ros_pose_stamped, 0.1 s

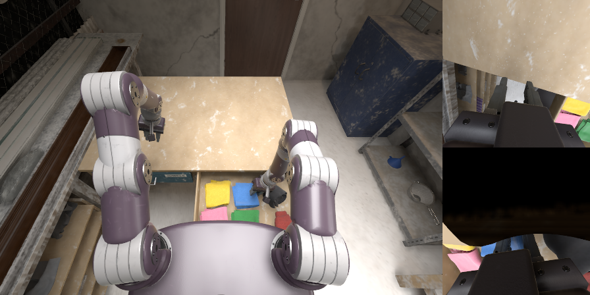R 381 -173 717, -1 28 -96, 1 -96 -28, 26. L 530 301 990, 6 26 -96, 1 -96 -26, 35. Base. Head 0 55. Camera 16 0 1650, 57 0 -82, 0 -100 0
right_pose: {position: {x: 0.3813, y: -0.1728, z: 0.7175}, orientation: {x: -0.990, y: -0.008, z: 0.003, w: 0.140}}
right_gripper: {position: 0.0257}
left_pose: {position: {x: 0.5298, y: 0.3008, z: 0.9899}, orientation: {x: -0.991, y: 0.000, z: -0.030, w: 0.133}}
left_gripper: {position: 0.0348}
base: {forward: 0.0000, left: 0.0000, turn_left: 0.000}
head: {pan: -0.001, tilt: 0.961}

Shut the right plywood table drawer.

right_pose: {position: {x: 0.3816, y: -0.1763, z: 0.7179}, orientation: {x: -0.992, y: -0.008, z: 0.004, w: 0.124}}
right_gripper: {position: 0.0319}
left_pose: {position: {x: 0.5298, y: 0.3009, z: 0.9899}, orientation: {x: -0.991, y: 0.000, z: -0.029, w: 0.132}}
base: {forward: 0.0000, left: 0.0001, turn_left: 0.000}
head: {pan: -0.003, tilt: 0.961}
